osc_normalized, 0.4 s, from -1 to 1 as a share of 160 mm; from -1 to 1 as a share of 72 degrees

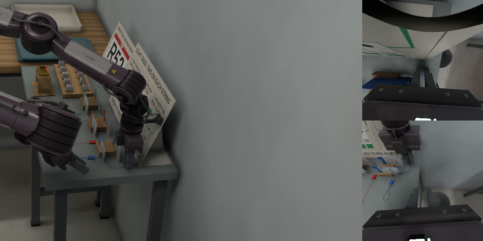R 458 -40 66, 70 10 -71, 15 -99 0, 22. L 611 34 12, 0 0 -100, 1 -100 0, 10. Base. Camera 195 -1424 1050, 31 81 -50, 95 -29 12

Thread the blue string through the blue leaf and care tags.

[0.000, 0.000, 0.000, 0.000, 0.000, 0.000, 0.60, -0.089, -0.002, 0.021, 0.000, 0.000, 0.000, 0.80, 0.000, 0.000, 0.000]
